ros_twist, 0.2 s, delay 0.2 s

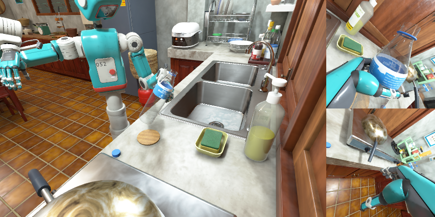R 353 -234 281, 0 0 -100, 100 0 0, 63, tips 10 -8 81, 14 69 82, 3 70 83, -8 70 80, -19 69 68. L 377 198 184, 67 -73 14, -72 -59 37, 58, tips 12 4 82, 13 -64 82, 2 -64 83, -9 -65 80, -19 -62 71. Camera 943 53 470, -82 22 -52, 27 96 -4

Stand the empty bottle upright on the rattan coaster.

right_twist: {linear: {x: 0.000, y: 0.000, z: 0.000}, angular: {x: 0.00, y: 0.00, z: 0.00}}
right_gripper: {position: 0.063}
right_thumb: {thumb_x: 0.000, thumb_y: 0.000, thumb_z: 0.000}
right_index: {index_x: 0.000, index_y: 0.000, index_z: 0.000}
right_middle: {middle_x: 0.000, middle_y: 0.000, middle_z: 0.000}
right_ring: {ring_x: 0.000, ring_y: 0.000, ring_z: 0.000}
right_little: {little_x: 0.000, little_y: 0.000, little_z: 0.000}
left_twist: {linear: {x: 0.042, y: -0.092, z: 0.014}, angular: {x: 0.65, y: -0.20, z: -0.14}}
left_gripper: {position: 0.043}
left_thumb: {thumb_x: 0.000, thumb_y: 0.000, thumb_z: 0.000}
left_index: {index_x: 0.000, index_y: 0.000, index_z: 0.000}
left_middle: {middle_x: 0.000, middle_y: 0.000, middle_z: 0.000}
left_ring: {ring_x: 0.000, ring_y: 0.000, ring_z: 0.000}
left_little: {little_x: 0.000, little_y: 0.000, little_z: 0.000}
